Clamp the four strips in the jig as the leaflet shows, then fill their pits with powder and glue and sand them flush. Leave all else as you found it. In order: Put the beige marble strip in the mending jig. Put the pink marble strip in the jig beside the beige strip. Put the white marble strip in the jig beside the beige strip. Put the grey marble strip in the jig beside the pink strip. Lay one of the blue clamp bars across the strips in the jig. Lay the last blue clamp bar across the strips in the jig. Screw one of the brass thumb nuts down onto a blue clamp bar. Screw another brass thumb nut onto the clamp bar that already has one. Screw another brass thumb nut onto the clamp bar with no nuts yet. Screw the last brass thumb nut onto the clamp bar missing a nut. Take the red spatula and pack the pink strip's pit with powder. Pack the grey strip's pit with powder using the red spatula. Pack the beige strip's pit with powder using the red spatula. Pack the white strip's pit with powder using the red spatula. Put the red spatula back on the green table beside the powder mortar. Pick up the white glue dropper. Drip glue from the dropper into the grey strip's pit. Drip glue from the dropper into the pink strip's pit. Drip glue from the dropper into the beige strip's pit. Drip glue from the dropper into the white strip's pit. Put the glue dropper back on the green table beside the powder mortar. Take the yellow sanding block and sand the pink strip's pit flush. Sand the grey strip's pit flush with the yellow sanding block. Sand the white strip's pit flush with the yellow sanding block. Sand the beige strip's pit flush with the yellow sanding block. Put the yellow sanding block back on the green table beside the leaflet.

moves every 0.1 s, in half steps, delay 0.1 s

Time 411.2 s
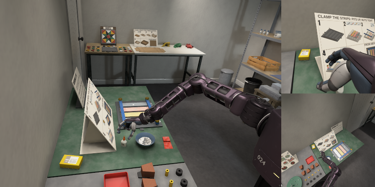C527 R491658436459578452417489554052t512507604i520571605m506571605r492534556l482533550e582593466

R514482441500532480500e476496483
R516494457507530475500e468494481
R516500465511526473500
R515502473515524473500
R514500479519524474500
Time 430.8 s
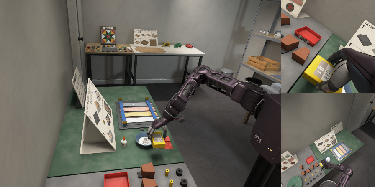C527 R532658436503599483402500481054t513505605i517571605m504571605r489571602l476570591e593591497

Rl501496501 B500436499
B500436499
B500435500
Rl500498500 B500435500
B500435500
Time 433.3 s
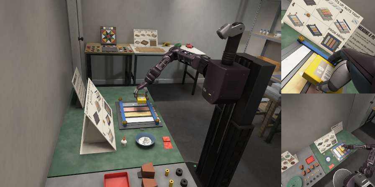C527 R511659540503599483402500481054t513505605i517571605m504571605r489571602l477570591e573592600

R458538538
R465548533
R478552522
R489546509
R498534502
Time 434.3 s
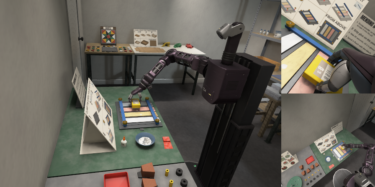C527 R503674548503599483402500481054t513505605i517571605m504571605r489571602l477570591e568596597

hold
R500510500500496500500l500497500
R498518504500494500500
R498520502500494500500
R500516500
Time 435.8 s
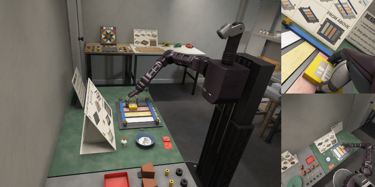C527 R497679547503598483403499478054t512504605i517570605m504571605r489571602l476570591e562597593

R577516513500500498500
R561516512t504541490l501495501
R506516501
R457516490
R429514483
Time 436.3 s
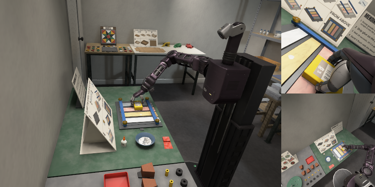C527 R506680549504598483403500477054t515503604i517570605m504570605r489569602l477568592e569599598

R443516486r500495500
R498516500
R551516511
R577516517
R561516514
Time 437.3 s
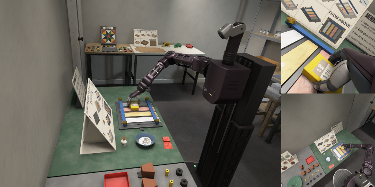C527 R499680547503598482403499477054t518504604i517570605m504569604r489567602l477566592e564600594

R547516513
R573516519
R561516516
R510518505t498540490r500495500
R460518494
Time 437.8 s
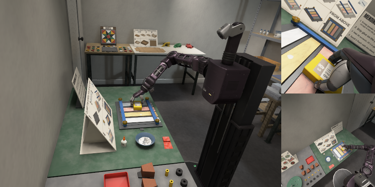C527 R507680549503598482403499477054t519504604i517571605m504570604r490568602l477567592e570600598

R433516489
R442516492m500491499r500495499
R494518501
R545516512
R573518519
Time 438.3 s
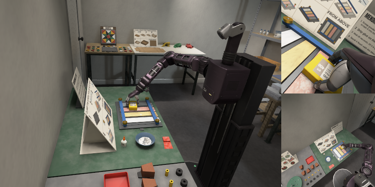C527 R500680548503598482403499477053t519505604i517572605m504571605r489568602l477567592e566600595

R563516516
R510518505
R460518494
R431516487
R443516490
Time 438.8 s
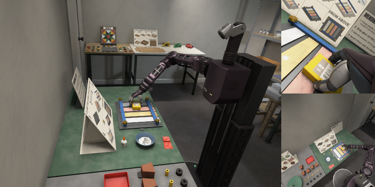C527 R502680550503598482403499477053t519504604i517570605m504569605r489567602l477566592e568601597

R496518500
R547518511
R575518517
R561518514
R510518501
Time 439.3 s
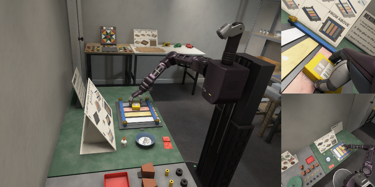C527 R506681550502598482403498477053t520506604i517572605m503571605r489569602l477567592e571601599

R461518490
R433518485
R443518486
R496516498
R545516508
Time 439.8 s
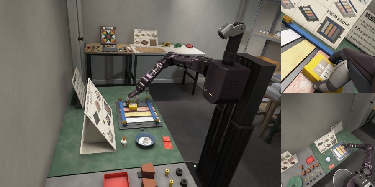C527 R498681548503598482403499477053t519504604i517570605m504569604r489567601l477566592e564601594

R573518513
R563518510
R512518499
R473518491
R469516493
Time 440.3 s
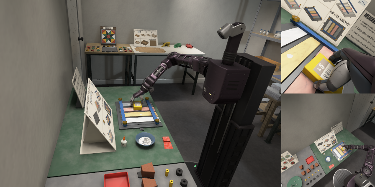C527 R505681549503598482403499477053t519504604i517571605m503569605r489567602l477566592e569602597

hold
hold
hold
hold
R480518496
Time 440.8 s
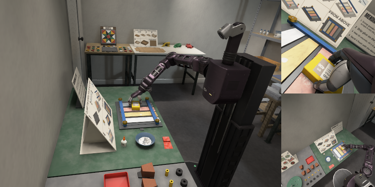C527 R503681549503598482403499477053t519504604i517570605m504569605r489567602l477566592e568602596

R455518492500500496500
R470516495
R520516504
R561518512
R579518514
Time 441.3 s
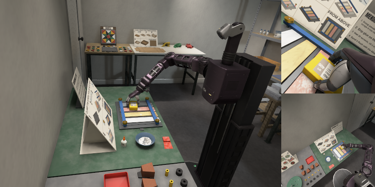C527 R500681548504598482403499477053t519505604i517572605m504570605r489568602l477566592e566602595

R544518506
R488518495502500496500
R447518487
R427518483
R463518492
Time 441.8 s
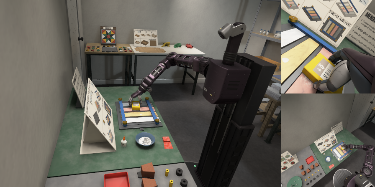C527 R501681548504598482403500477053t519504604i517570605m504569604r489567601l477566592e568602596

R520518504
R561518512
R579518516
R543518510
R488518499
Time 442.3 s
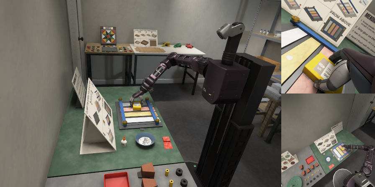C527 R507681549503598482403499477053t520506604i517572605m504571605r489568602l477567592e571603598

R447518491
R429518487
R462518494
R518518506
R559518516
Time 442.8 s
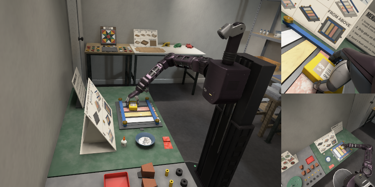C527 R499681548504598482403499477053t520505604i517572605m504570605r489568602l477566592e566603595

R576518519
R545518512
R488518501
R447518491
R427518489
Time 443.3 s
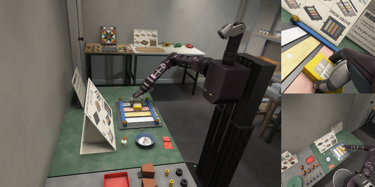C527 R503681549504598482403500477053t520504604i517571605m504569605r489567602l477566592e569603597

R462518494
R518518506
R561518516
R578518520
R545518512
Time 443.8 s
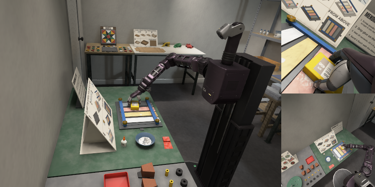C527 R504681550503598482403499477053t520506604i517572605m504571605r489568602l477567592e569603597

R488518499
R445518491
R427518487
R462518494
R520518504
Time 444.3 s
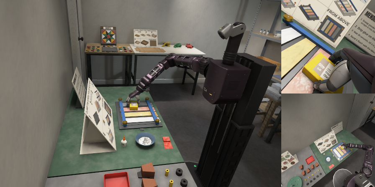C527 R498681549504598482403500477053t520504604i517570605m504569604r489567601l477566592e566604595

R561518514
R579518516
R545518508
R488518497
R445518487
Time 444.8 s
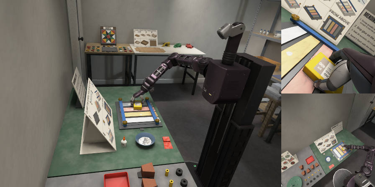C527 R507681551504598482403499478053t520505604i517572605m503570605r489568602l477566592e573603599

R427518483
R463518490
R520518502
R561518510
R579518514
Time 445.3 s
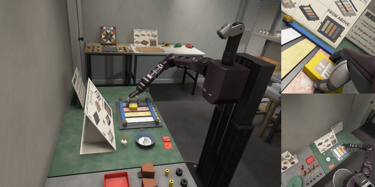C527 R502681549503598482403499477053t520506604i517572605m503571605r489568602l477567592e570604597

R546518506
R490518495
R467518491
R475518494
hold
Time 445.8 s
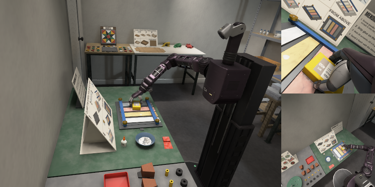C527 R504682550504598482403500477053t520504604i517571605m504569605r489567602l477566592e570605598

hold
hold
R500504500
R502504500t497532495i500484498m500493499r500496500
R502504500t499511500i500494500m500497500r500499500
R504502500t500499500i500501500m500501500r500501500l500501500
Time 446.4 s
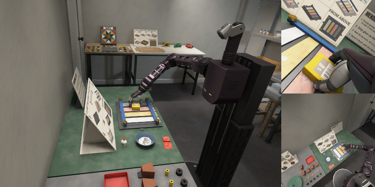C527 R503681550504598482403500477054t519504604i517571605m503569605r489567602l477566592e570604597

Rt501497500i500503500m500503500r500503500l500503500
R502498498t500495500i500505500m500505500r500505500l500506500
R502492498t497492500i500510500m500511500r500512500l500513498
R502484498502500500500t495496500i500506500m500507500
R502488498t494500500r501506500l500507498
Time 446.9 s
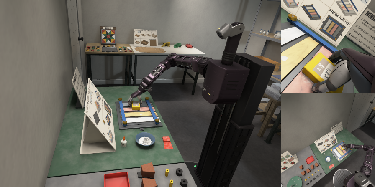C527 R503680550505598483403501477070t518496604i517580605m503578605r489576602l477576591e571604598

Rt496503500i501499500
hold
Rt498506500i500493500m500495500r500494500l500496502
Rt499506500
Rt499506500i500493500m500495500r500495500
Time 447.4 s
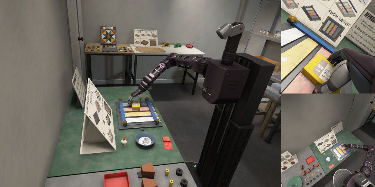C527 R503679550505599483403501477061t513502604i517575605m503576605r490575602l477577591e571603598

Rt500506500i500494500m500495500r500495500l500493501
Rt500501500i500499500m500495500r500495500
Rm500495500r500495500l500495500
Rt500508500i500495500m500499500r500496500l500498500
Rt501525498i500487500m500496500
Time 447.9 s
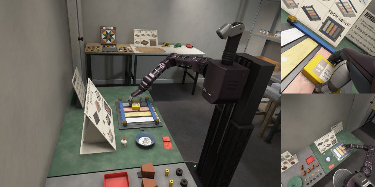C527 R503679550505599483403501477058t513502604i517574605m503571605r490570602l477570592e571603598

Rt502539493i500480498m500493499r500496500
Rt503542490i500478497m500490498r500495500
R500488498t503541490i499476497m500488498r500494499l500498500
R500470498
R506454484
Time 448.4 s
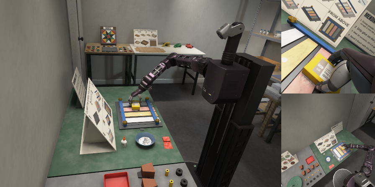C527 R503678550505599483403501477054t514505605i517573605m503572605r489570602l477568592e571603598

R512444461500502500500t501541489i500476496
R516446433
R523460412500502500500
R526476398500502500500
R526488394e453516463
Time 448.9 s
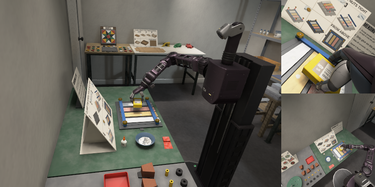C527 R507666536504599483402501479054t514505605i517573605m503571605r489569602l477568592e570601598

R525506404500502500500e452518459
R519526426500502502500
R513540453t500541489r501494500
R506542478
R502532496
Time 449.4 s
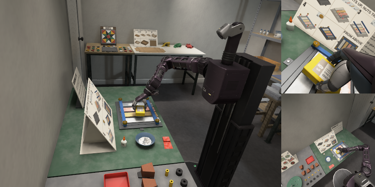C527 R511672517503599483402500481054t513505605i517573605m503571605r490570602l477568592e559608588

R502516500
hold
R502500498
hold
R502500498500502500500
R502500500500506500500t500541489m501488498
R500504500500510500500
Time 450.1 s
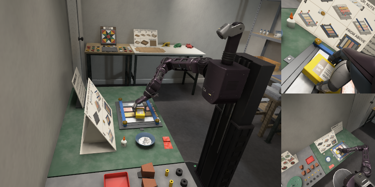C527 R511675517503599483402500481054t513505605i517573605m503571605r490570602l477568592e559610588

R500508502500518500500
R502510504500522500500
R502510504498522500500
R502510502498520500500
R500510500500514500500
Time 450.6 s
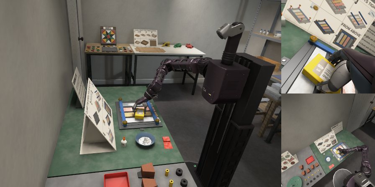C527 R511677518501598482400500497054t512505605i517572605m503571605r490570602l477568592e559613586

R500510500
R500506500
R502502498
hold
hold
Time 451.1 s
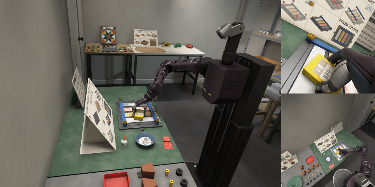C527 R511679518500598482400500502054t512505605i517572605m503571605r490570602l477568592e559614586

hold
R486502495
R459508488
R467512489
R514514499
R559516510
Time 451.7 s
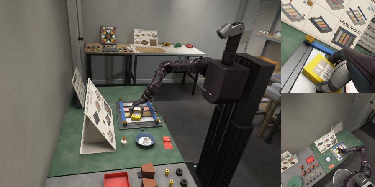C527 R506680517500598482400500502054t512505604i517572605m503571605r490570602l477568592e557615583

R579516514
R549516509
R494516495
R451516487
R429516483t504543489i500478497m500490498
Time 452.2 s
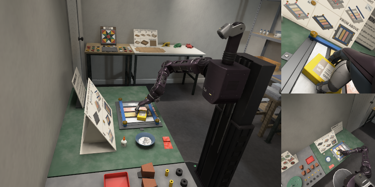C527 R514680518500598481400500502054t512504604i517571605m503570605r490569602l477568592e559616585

hold
R508516501
R555516511
R577516515t502541490r500494499l500499500
R553516511t500540490i500475496m500488498
